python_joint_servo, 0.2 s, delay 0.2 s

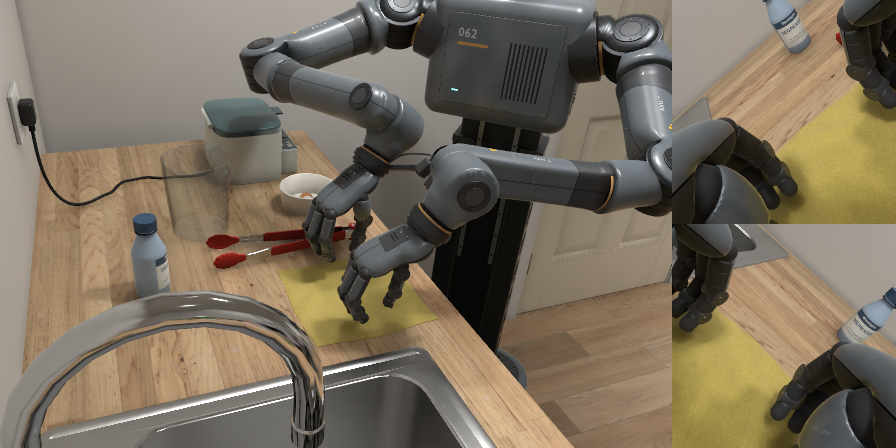R joints 52 55 -52 113 -142 98 -86, 523 -139 46, 1 3 -100, 82 -58 -1, 31, tips 17 23 124, 26 70 125, 6 71 124, -15 71 121. L joints 55 30 -53 89 58 -61 9, 625 -42 42, -3 -2 -100, -61 79 0, 30, tips 17 -23 124, 26 -70 124, 6 -71 125, -15 -71 121. Torso joints 692. Camera 1311 179 585, -80 -33 -50, -41 91 5
right.servo_j([0.907, 0.963, -0.915, 1.979, -2.483, 1.715, -1.495])
right.gripper.move(0.031)
right.move_thumb(0.017, 0.023, 0.124)
right.move_index(0.026, 0.070, 0.125)
right.move_middle(0.006, 0.071, 0.124)
right.move_ring(-0.015, 0.071, 0.121)
left.servo_j([0.957, 0.519, -0.927, 1.553, 1.013, -1.063, 0.154])
left.gripper.move(0.030)
left.move_thumb(0.017, -0.023, 0.124)
left.move_index(0.026, -0.070, 0.124)
left.move_middle(0.006, -0.071, 0.125)
left.move_ring(-0.015, -0.071, 0.121)
torso.move(0.692)

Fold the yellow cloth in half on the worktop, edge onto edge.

right.servo_j([0.882, 0.957, -0.944, 1.965, -2.516, 1.683, -1.475])
right.move_index(0.026, 0.071, 0.124)
right.move_middle(0.006, 0.071, 0.125)
left.servo_j([0.938, 0.508, -0.942, 1.520, 1.005, -1.025, 0.116])
left.gripper.move(0.031)
left.move_index(0.026, -0.070, 0.125)
left.move_ring(-0.015, -0.070, 0.121)
